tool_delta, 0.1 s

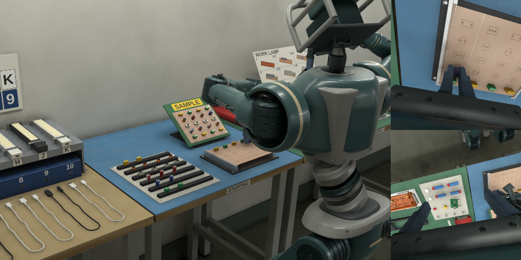R 467 422 1682, 0 100 0, -77 0 -64, 110. L 224 689 1665, 0 100 0, -77 0 -64, 12. Base. Camera 732, 1 37 93, 100 -3 0

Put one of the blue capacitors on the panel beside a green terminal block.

R500500500 L499499503500500500497 B500500500
